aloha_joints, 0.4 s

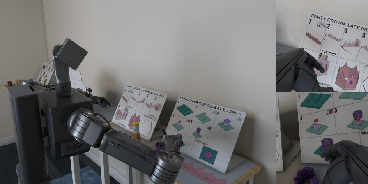R joints 57 54 -75 106 67 -20 68, 538 -84 75, -4 82 -57, 100 4 0, 71, tips 13 -2 105, 18 81 106, 3 81 106, -10 82 103, -23 79 90. L joints 78 113 -93 127 83 -14 68, 423 391 169, 44 -67 -59, -84 -55 -1, 21, tips 12 -16 105, 13 -62 106, 5 -36 62, -8 -34 55, -18 -33 50. Torso joints 653. Base. Camera -197 -997 662, 51 82 -26, 85 -53 -2
[1.367, 1.974, -1.624, 2.215, 1.454, -0.247, 1.189, 0.26, 0.012, -0.016, 0.105, 0.013, -0.062, 0.106, 0.005, -0.036, 0.062, -0.008, -0.034, 0.055, -0.018, -0.033, 0.050, 0.989, 0.950, -1.312, 1.849, 1.171, -0.350, 1.193, 0.88, 0.013, -0.002, 0.105, 0.018, 0.081, 0.106, 0.003, 0.081, 0.106, -0.010, 0.082, 0.103, -0.023, 0.079, 0.090, 0.653, 0.000, 0.000, 0.000]

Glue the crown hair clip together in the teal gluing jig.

[1.368, 1.974, -1.624, 2.216, 1.452, -0.247, 1.191, 0.25, 0.012, -0.016, 0.105, 0.013, -0.062, 0.106, 0.005, -0.036, 0.061, -0.008, -0.034, 0.055, -0.018, -0.033, 0.049, 0.957, 0.937, -1.293, 1.837, 1.102, -0.350, 1.247, 0.88, 0.013, -0.002, 0.105, 0.018, 0.081, 0.106, 0.003, 0.081, 0.106, -0.010, 0.082, 0.103, -0.024, 0.082, 0.089, 0.653, 0.000, 0.000, 0.000]
